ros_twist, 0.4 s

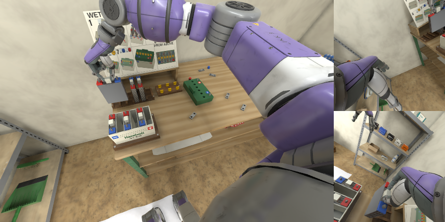R 554 2 1091, 1 0 -100, 30 95 0, 7, tips 17 31 124, 18 60 126, 7 45 63, -10 43 55. L 331 398 1096, 0 0 -100, -100 0 0, 96, tips 15 12 123, 21 -106 124, 4 -106 125, -13 -107 122. Base. Head -27 53. Camera 122 -34 1371, 53 -28 -80, -46 -89 0

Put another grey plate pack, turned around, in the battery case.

right_twist: {linear: {x: -0.097, y: 0.018, z: 0.060}, angular: {x: 0.00, y: 0.00, z: 1.30}}
right_gripper: {position: 0.000}
right_thumb: {thumb_x: 0.000, thumb_y: 0.000, thumb_z: 0.000}
right_index: {index_x: 0.000, index_y: 0.000, index_z: 0.000}
right_middle: {middle_x: 0.000, middle_y: 0.000, middle_z: 0.000}
right_ring: {ring_x: 0.000, ring_y: 0.000, ring_z: 0.000}
left_twist: {linear: {x: 0.000, y: 0.000, z: 0.000}, angular: {x: 0.00, y: 0.00, z: 0.00}}
left_gripper: {position: 0.096}
left_thumb: {thumb_x: 0.000, thumb_y: 0.000, thumb_z: 0.000}
left_index: {index_x: 0.000, index_y: 0.000, index_z: 0.000}
left_middle: {middle_x: 0.000, middle_y: 0.000, middle_z: 0.000}
left_ring: {ring_x: 0.000, ring_y: 0.000, ring_z: 0.000}
cmd_vel: {linear: {x: 0.000, y: 0.000}, angular: {z: 0.000}}
head: {pan: 0.00, tilt: 0.00}
